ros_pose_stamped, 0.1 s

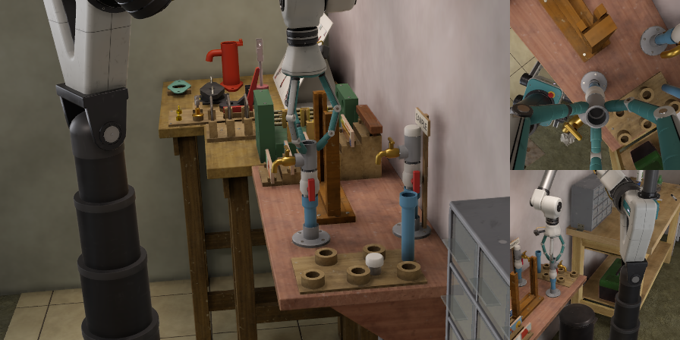R 338 -237 1004, 0 -3 -100, -12 -99 3, 24, tips 0 -16 196, 16 12 198, -17 12 198. Base. Camera -636 -1492 1550, 52 78 -35, 82 -57 -5
pose: {position: {x: 0.3381, y: -0.2371, z: 1.0036}, orientation: {x: 0.998, y: -0.059, z: 0.000, w: 0.013}}
gripper: {position: 0.0245}
thumb: {thumb_x: 0.0000, thumb_y: -0.0155, thumb_z: 0.1963}
index: {index_x: 0.0160, index_y: 0.0116, index_z: 0.1978}
middle: {middle_x: -0.0170, middle_y: 0.0116, middle_z: 0.1980}
base: {forward: 0.0000, left: 0.0000, turn_left: 0.000}

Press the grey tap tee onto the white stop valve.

pose: {position: {x: 0.3375, y: -0.2374, z: 1.0022}, orientation: {x: 0.998, y: -0.058, z: 0.000, w: 0.012}}
gripper: {position: 0.0550}
thumb: {thumb_x: 0.0000, thumb_y: 0.0236, thumb_z: 0.1779}
index: {index_x: -0.0349, index_y: -0.0201, index_z: 0.1660}
middle: {middle_x: 0.0340, middle_y: -0.0192, middle_z: 0.1670}
base: {forward: 0.0002, left: 0.0001, turn_left: 0.000}
